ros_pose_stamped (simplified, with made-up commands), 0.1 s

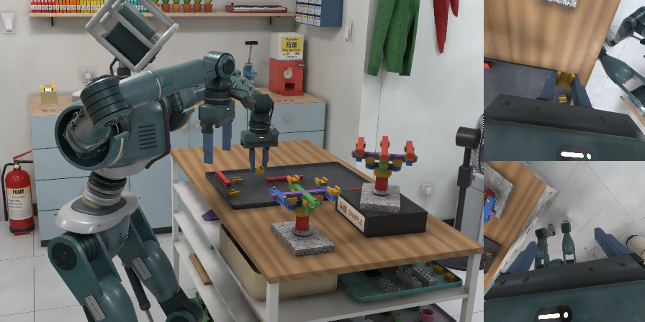R 378 -175 1143, 0 0 -100, 0 -100 0, 110. L 339 288 962, 0 0 -100, -82 -58 0, 30. Base. Camera 885 -1493 1551, -31 91 -29, 95 33 2
right_pose: {position: {x: 0.3778, y: -0.1748, z: 1.1427}, orientation: {x: 1.000, y: 0.000, z: 0.000, w: 0.001}}
right_gripper: {position: 0.1100}
left_pose: {position: {x: 0.3392, y: 0.2885, z: 0.9616}, orientation: {x: 0.888, y: -0.459, z: 0.000, w: 0.000}}
left_gripper: {position: 0.0297}
base: {forward: 0.0000, left: 0.0000, turn_left: 0.000}

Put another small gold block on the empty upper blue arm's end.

right_pose: {position: {x: 0.3779, y: -0.1750, z: 1.1427}, orientation: {x: 1.000, y: 0.000, z: 0.000, w: 0.000}}
left_pose: {position: {x: 0.3656, y: 0.2462, z: 0.9750}, orientation: {x: 0.890, y: -0.455, z: -0.001, w: 0.000}}
left_gripper: {position: 0.0247}
